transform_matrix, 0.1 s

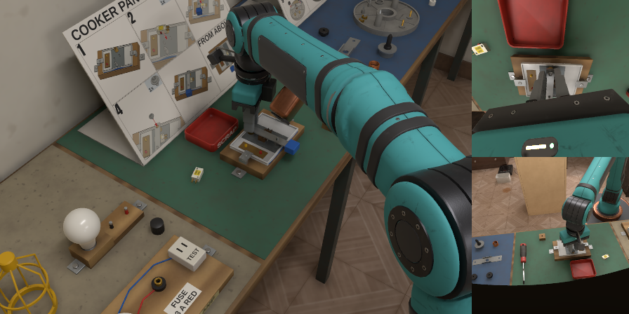R 492 -656 55, 0 0 -100, -10 -99 0, 17. Camera 335 143 788, 16 -68 -72, -97 -23 0
matrix: 0.995 -0.101 0.002 0.492 -0.101 -0.995 -0.004 -0.656 0.002 0.003 -1.000 0.055; gripper: 0.017

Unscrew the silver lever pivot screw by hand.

matrix: 0.768 -0.640 -0.002 0.491 -0.640 -0.768 -0.003 -0.656 0.001 0.003 -1.000 0.055
